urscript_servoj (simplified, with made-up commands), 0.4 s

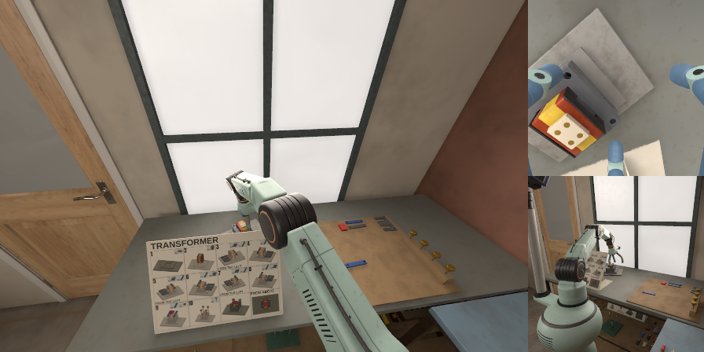R joints -19 59 50 -17 67 160, 663 171 103, 10 -22 -97, -70 -71 9, 108, tips 0 -62 146, 54 31 146, -54 31 146. Torso joints 321. Base. Camera 57 198 734, 84 -11 -53, -13 -99 0
servoj([-0.3400, 1.0338, 0.8694, -0.2917, 1.1727, 2.7900])
rq_move(61)
set_thumb([0.000, -0.062, 0.146])
set_index([0.054, 0.031, 0.146])
set_middle([-0.054, 0.031, 0.146])
set_torso([0.321])
set_base([0.000, 0.000, 0.0000])

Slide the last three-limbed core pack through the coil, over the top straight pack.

servoj([-0.3388, 1.0237, 0.8679, -0.2902, 1.1835, 2.7859])
set_middle([-0.055, 0.031, 0.146])
